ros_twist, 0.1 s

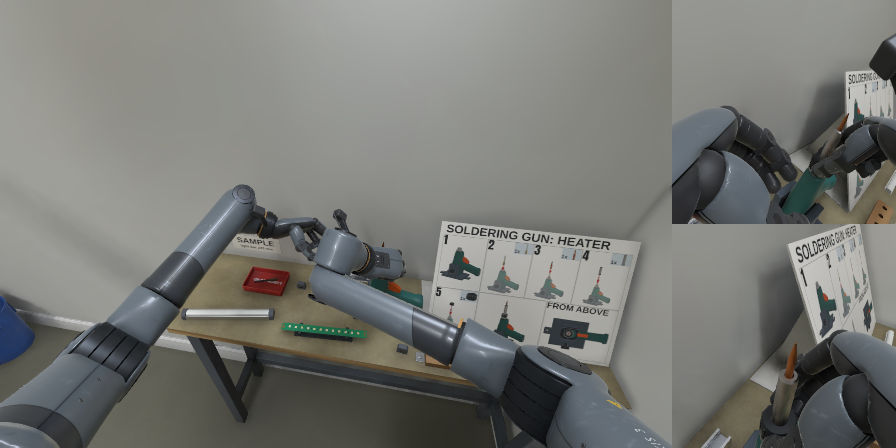R 643 -1 165, 45 9 -89, 20 -98 0, 23, tips 16 26 123, 25 66 125, 6 65 124, -13 42 57. L 626 133 205, -40 -72 -57, -87 49 -1, 28, tips 17 -25 124, 25 -69 125, 6 -69 125, -13 -40 66. Base. Camera 134 16 708, 76 14 -63, 18 -98 0

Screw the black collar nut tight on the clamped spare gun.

right_twist: {linear: {x: 0.000, y: 0.000, z: 0.000}, angular: {x: 0.04, y: -0.08, z: 0.08}}
right_gripper: {position: 0.008}
right_thumb: {thumb_x: -0.020, thumb_y: -0.090, thumb_z: 0.020}
right_index: {index_x: 0.010, index_y: 0.040, index_z: 0.010}
right_middle: {middle_x: 0.000, middle_y: 0.030, middle_z: 0.010}
right_ring: {ring_x: 0.000, ring_y: 0.000, ring_z: 0.000}
left_twist: {linear: {x: 0.000, y: 0.000, z: 0.000}, angular: {x: 0.00, y: 0.00, z: 0.00}}
left_gripper: {position: 0.027}
left_thumb: {thumb_x: 0.000, thumb_y: 0.000, thumb_z: 0.000}
left_index: {index_x: 0.000, index_y: 0.000, index_z: 0.000}
left_middle: {middle_x: 0.000, middle_y: 0.000, middle_z: 0.000}
left_ring: {ring_x: 0.000, ring_y: 0.000, ring_z: 0.000}
cmd_vel: {linear: {x: 0.000, y: 0.000}, angular: {z: 0.00}}
